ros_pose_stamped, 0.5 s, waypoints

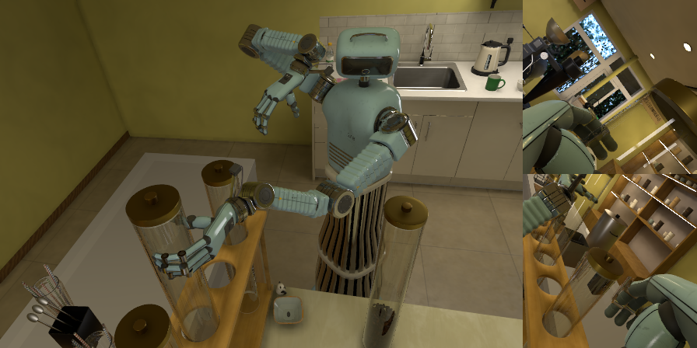R 339 -34 1617, -3 3 -100, 100 5 -2, 108, tips 16 23 126, 25 155 127, 7 155 127, -11 156 122, -28 156 103. L 825 254 1656, 83 -55 7, -55 -84 -4, 100, tips 15 -23 126, 24 -140 128, 6 -140 128, -12 -141 124, -27 -150 107. Camera 879 815 2225, -36 -69 -63, -84 53 -10
right_pose: {position: {x: 0.3389, y: -0.0341, z: 1.6166}, orientation: {x: -0.690, y: -0.724, z: -0.003, w: 0.021}}
right_gripper: {position: 0.1080}
right_thumb: {thumb_x: 0.0161, thumb_y: 0.0228, thumb_z: 0.1263}
right_index: {index_x: 0.0249, index_y: 0.1552, index_z: 0.1273}
right_middle: {middle_x: 0.0065, middle_y: 0.1551, middle_z: 0.1273}
right_ring: {ring_x: -0.0114, ring_y: 0.1558, ring_z: 0.1225}
right_little: {little_x: -0.0280, little_y: 0.1559, little_z: 0.1030}
left_pose: {position: {x: 0.8251, y: 0.2539, z: 1.6565}, orientation: {x: 0.651, y: -0.209, z: 0.703, w: 0.195}}
left_gripper: {position: 0.1002}
left_thumb: {thumb_x: 0.0150, thumb_y: -0.0235, thumb_z: 0.1265}
left_index: {index_x: 0.0239, index_y: -0.1402, index_z: 0.1285}
left_middle: {middle_x: 0.0057, middle_y: -0.1402, middle_z: 0.1284}
left_ring: {ring_x: -0.0117, ring_y: -0.1412, ring_z: 0.1237}
left_little: {little_x: -0.0272, little_y: -0.1496, little_z: 0.1075}

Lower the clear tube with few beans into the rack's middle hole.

right_pose: {position: {x: 0.3374, y: -0.0350, z: 1.6168}, orientation: {x: -0.690, y: -0.724, z: -0.003, w: 0.021}}
left_pose: {position: {x: 0.8298, y: 0.2563, z: 1.5403}, orientation: {x: 0.662, y: -0.188, z: 0.700, w: 0.188}}
left_gripper: {position: 0.0857}
left_thumb: {thumb_x: 0.0164, thumb_y: -0.0382, thumb_z: 0.1297}
left_index: {index_x: 0.0245, index_y: -0.1206, index_z: 0.1297}
left_middle: {middle_x: 0.0063, middle_y: -0.1296, middle_z: 0.1278}
left_ring: {ring_x: -0.0114, ring_y: -0.1370, ring_z: 0.1245}
left_little: {little_x: -0.0271, little_y: -0.1497, little_z: 0.1074}
